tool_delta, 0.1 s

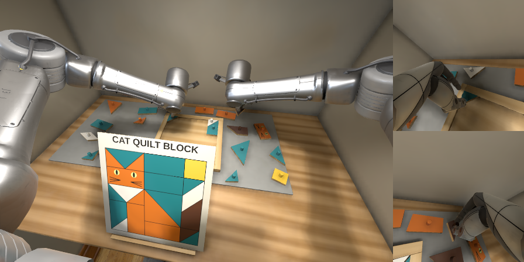R 201 452 593, 1 100 1, 69 -1 73, 1, tips 16 38 134, 18 61 136, 7 48 70, -11 45 62. L -124 475 590, 0 100 1, 66 0 -75, 14, tips 15 -29 134, 17 -71 136, 7 -48 71, -11 -44 65. Base. Camera 541, 0 71 70, 100 0 0

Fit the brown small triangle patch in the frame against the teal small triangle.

R529438498502500458499t501508497i501492497m500500498r500500499 L497483466499499500497t500498500i500501500m499501505r500501505 B500500500
